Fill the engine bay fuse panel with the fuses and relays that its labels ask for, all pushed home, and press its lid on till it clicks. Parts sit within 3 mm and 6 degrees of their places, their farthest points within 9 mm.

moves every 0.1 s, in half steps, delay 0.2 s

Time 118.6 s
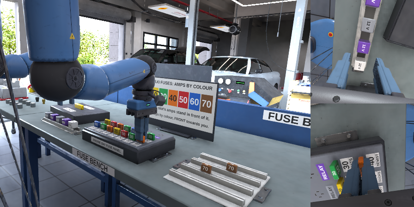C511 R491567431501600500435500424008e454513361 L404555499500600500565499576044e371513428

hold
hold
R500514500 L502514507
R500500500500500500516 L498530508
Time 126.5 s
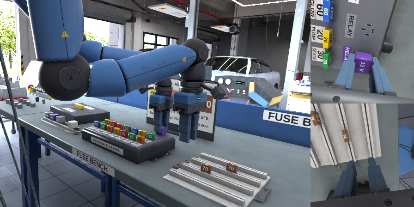C511 R525555402501600500435501424024e458513362 L508566454500600500565500576029e432490441

hold
hold
L500516500
L500502500500502500515
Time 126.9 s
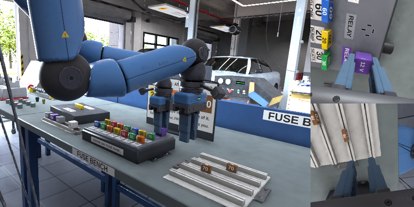C511 R525555402501600500435500424024e458513362 L508566454500600500565500576029e432490441

L500500500
hold
hold
hold
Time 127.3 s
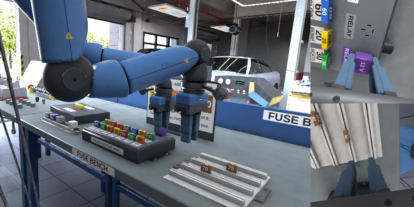C511 R526556403500600500435500424024e459513362 L508566454500600500565500576033e431491441

hold
L500496500
L498480501
L489464503
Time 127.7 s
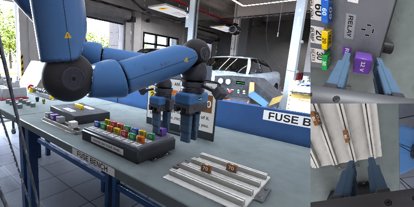C511 R526556403500600500435500424024e459513362 L508566454500600500565500576044e431491441

L460464518
L429472533
L406484541
L398492548
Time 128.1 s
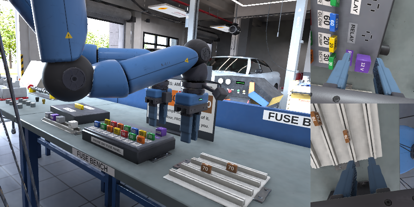C511 R526556403500600500435500424024e459513362 L500559458500600500565500576044e422498442

R500500500 L396498549
L398500548
L398502548
L398502548
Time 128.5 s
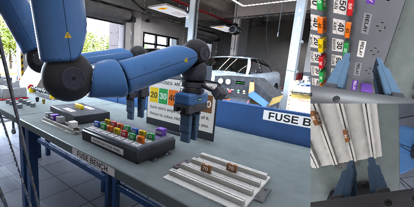C511 R526556403500600500435500424024e459513362 L478558469501600500565500576044e403507442

L397502547
L396500549
L398500550
L398502548
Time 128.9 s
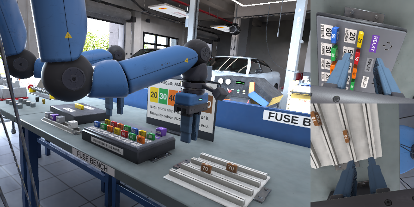C511 R526556403500600500435500424024e459513362 L456558479501600500565500576044e387511440

L398502548
L398500548
L398500548
L398502548
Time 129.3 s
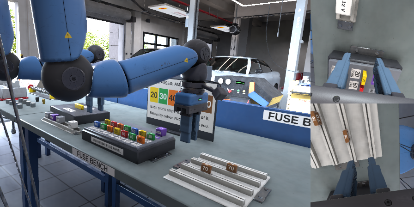C511 R526556403500600500435500424024e459513362 L433558490501600500565500576044e377513435

L398502550
L400504550
L400512548499498502500
L405520547
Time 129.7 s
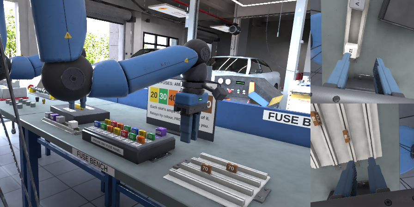C511 R526556403500600500435500424024e459513362 L411558500501600500565500576044e373513431

L421534539502500501500
L443546528
L469542515
L490530506
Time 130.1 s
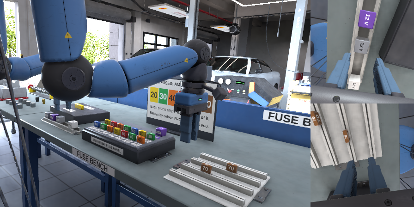C511 R526556403500600500435500424024e459513362 L394565508501600500565500576044e373513432

L500516500
hold
hold
hold
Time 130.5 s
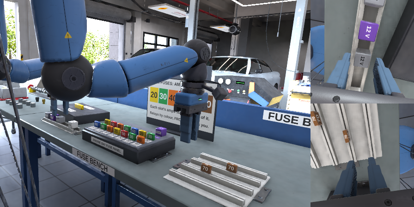C511 R526556403500600500435500424024e459513362 L393569509501600500565500576044e373513432

L500514500
L501526498
L502524499
L502516501500500500460
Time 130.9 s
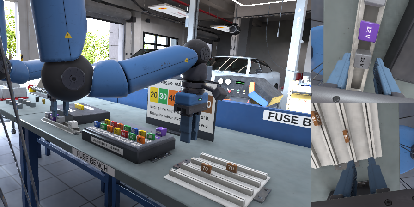C511 R526556403500600500435500424024e459513362 L393572509500600500565500576044e373513431

L499510502500500500460
L500506500500500500460
L500502500500500500462
hold
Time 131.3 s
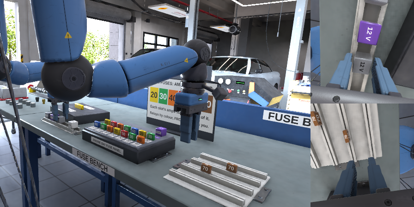C511 R526556403500600500435500424024e459513362 L393575509500600500565500576029e373513432

hold
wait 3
L500484500
L502464499
L515440491
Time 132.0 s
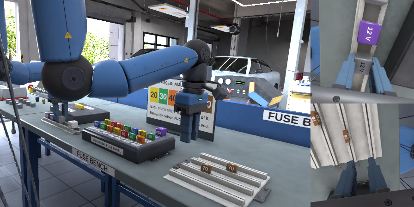C511 R526556403500600500435500424024e459513362 L393574509500600500565500576029e373513432

L533424484
L558432476
L579450467
L589468461
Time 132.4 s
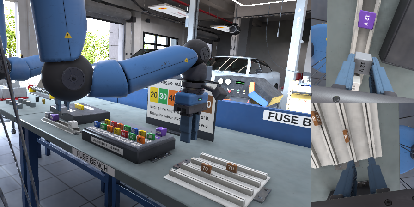C511 R526556403500600500435500424024e459513362 L400560506500600500565500576029e373513432

L594480459
L596492459
L598496460
L598500458
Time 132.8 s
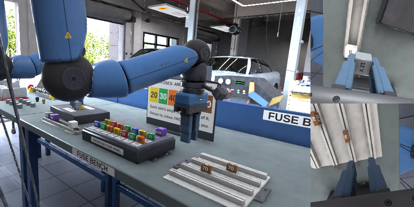C511 R526556403500600500435500424024e459513362 L421555497500600500565500576029e375513434

L598500458
L598500458
L598500458
L598500458
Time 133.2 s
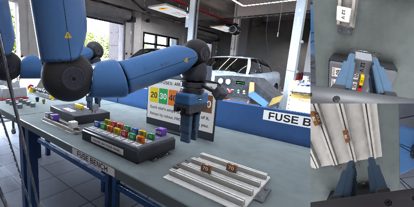C511 R526556403500600500435500424024e459513362 L442554488500600500565500576029e381512438

L598500460
L599500460
L600500458
L598500458
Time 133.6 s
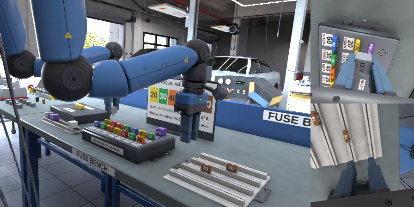C511 R526556403500600500435500424024e459513362 L463554479500600500565500576029e394510442

L596500457
L596502457
L593506460
L577516467
